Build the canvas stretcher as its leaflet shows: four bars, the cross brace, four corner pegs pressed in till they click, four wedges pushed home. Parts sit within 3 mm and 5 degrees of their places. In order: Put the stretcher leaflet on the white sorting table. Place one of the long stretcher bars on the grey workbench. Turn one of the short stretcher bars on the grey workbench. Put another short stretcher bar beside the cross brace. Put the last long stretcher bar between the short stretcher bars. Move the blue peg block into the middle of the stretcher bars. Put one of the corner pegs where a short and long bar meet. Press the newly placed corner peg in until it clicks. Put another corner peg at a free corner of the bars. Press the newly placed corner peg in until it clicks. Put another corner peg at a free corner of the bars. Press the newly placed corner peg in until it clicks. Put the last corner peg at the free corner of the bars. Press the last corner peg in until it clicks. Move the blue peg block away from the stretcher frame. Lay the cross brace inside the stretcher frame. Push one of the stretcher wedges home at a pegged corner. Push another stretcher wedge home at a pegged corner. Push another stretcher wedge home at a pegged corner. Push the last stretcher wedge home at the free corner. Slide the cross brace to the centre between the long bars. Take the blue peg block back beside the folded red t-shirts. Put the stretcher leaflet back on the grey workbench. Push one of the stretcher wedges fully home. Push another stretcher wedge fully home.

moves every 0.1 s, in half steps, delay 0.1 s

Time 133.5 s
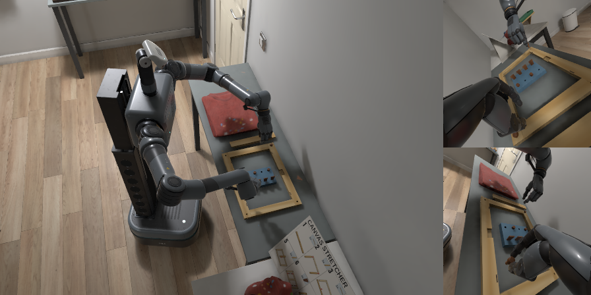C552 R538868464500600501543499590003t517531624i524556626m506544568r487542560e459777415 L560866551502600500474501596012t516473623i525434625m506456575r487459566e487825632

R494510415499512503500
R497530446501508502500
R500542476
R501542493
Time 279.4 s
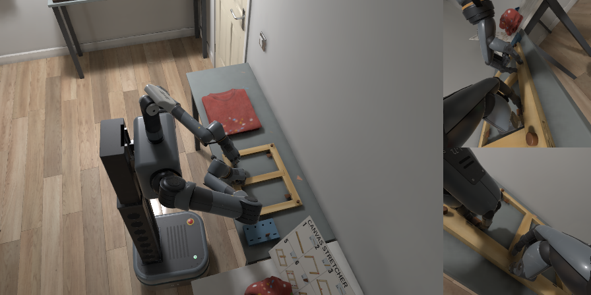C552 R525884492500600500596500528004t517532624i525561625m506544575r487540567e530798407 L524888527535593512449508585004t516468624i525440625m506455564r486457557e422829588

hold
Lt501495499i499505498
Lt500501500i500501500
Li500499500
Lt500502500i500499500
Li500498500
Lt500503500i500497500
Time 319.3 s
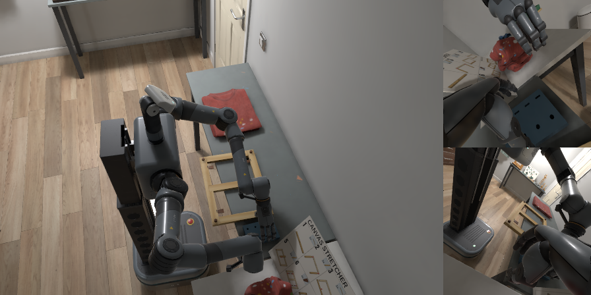C552 R524862389500600500480500598042t517519623i526577625m506577624r485578621e463764351 L553875426502600501473500596096t517512621i529393622m506390622r482388618e510806529

L501520502
Li500499500m500499500
L501502502
hold
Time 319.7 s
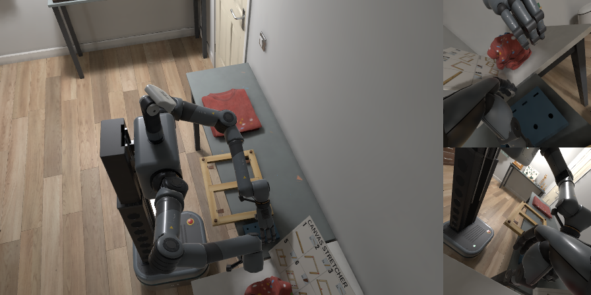C552 R524862390500600500480500598044t517517623i526577625m506577624r485577621e463764352 L553879426503600500473501596096t517517619i530389620m506388622r482388618e509809527

hold
hold
L500514500
L500526500
L499528498498500501500
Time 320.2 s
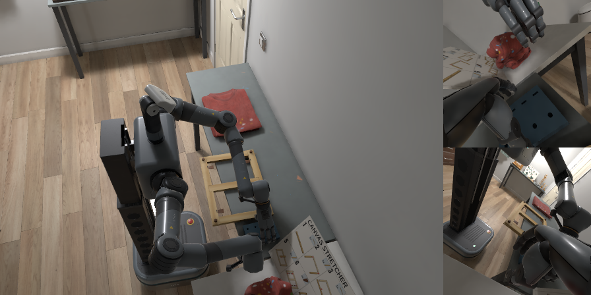C552 R524862390500600500480500598044t517517623i526577625m506577624r485577621e463764352 L553881426502600500472500596096t517518619i530389621m506388622r482388618e509810527

L499524498e498506492
L500524500
L500518500
L500512500
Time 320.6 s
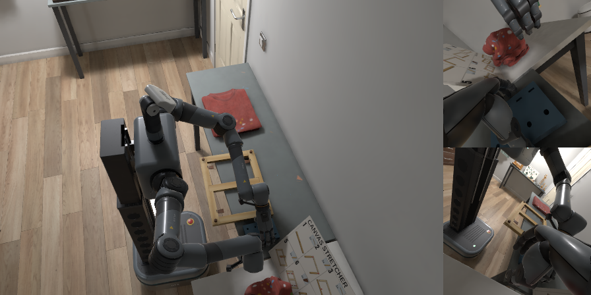C552 R524862390500600500480500598044t517517623i526577625m506577624r485577621e463764352 L553886425502600499472501596096t517518619i530389621m506388622r482388618e508812525

hold
hold
hold
Lt500496503i499505503m500506503r500505503
Lt500490504i499510504m500511502r501510503
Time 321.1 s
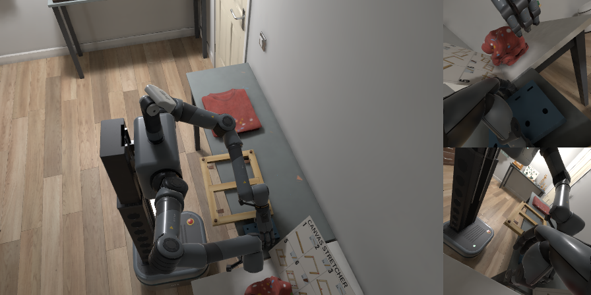C552 R524862390500600500480500598044t517517623i526577625m506577624r485577621e463764352 L553887425502600499472501596096t517518619i530389621m506388622r482388618e508813525

Lt500489504i499512504m500512502r501511502
Lt500501499i499510501m500511500r501511501
L500500500i500502500m500501500r500505500
Lt500484504i499508502m500503501r500502500
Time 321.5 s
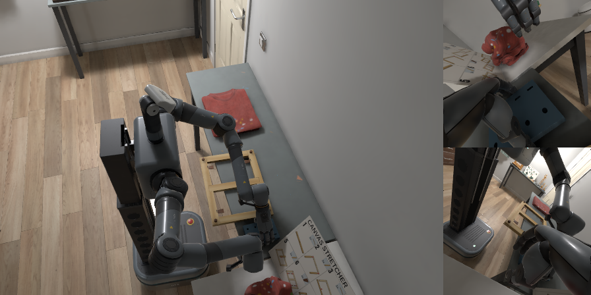C552 R524862390500600500480500598044t517517623i526577625m506577624r485577621e463764352 L553887425502600500472501596096t517516620i528401624m506401624r483401621e508813525

Lt501464506i499515503m500506501r500503500
Lt501451503i498525502m500513500r500505501
Li498526502r500506501
Lm500514500
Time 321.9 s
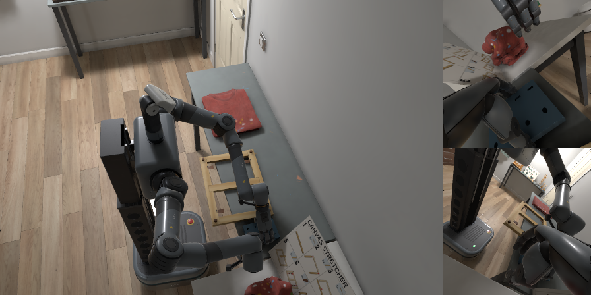C552 R524862390500600500480500598044t517517623i526577625m506577624r485577621e463764352 L553887426502600500472501596095t517512622i528401625m506400625r483400621e508813525

L501502497500500500500t502454502i498526502
Li498526502
Li498526502
L499488498
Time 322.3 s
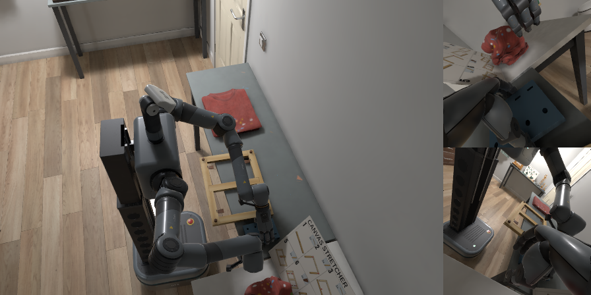C552 R524862390500600500480500598044t517517623i526577625m506577624r485577621e463764352 L553887426502600501472500596096t516513622i528401625m506401625r483400621e508812525

L500464500
L501440502
L500424504
L491426519500496500500
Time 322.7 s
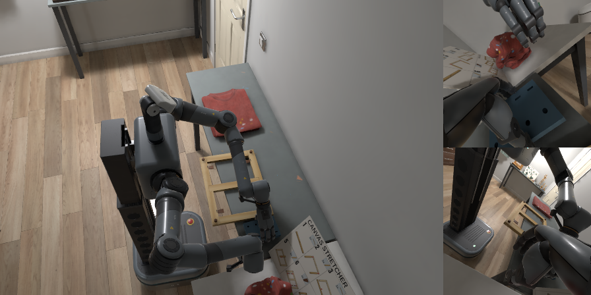C552 R524862389500600500480499598044t517517623i526577625m506577624r485577621e463764352 L553878426502600500472501596095t516513622i528401625m506400625r483400621e509809527

L479444549500492500500
L468464574500490500500e492480589
L463480587499488503500e484484595
L461488593499486503500t504454502i498526502r500507501e472496598
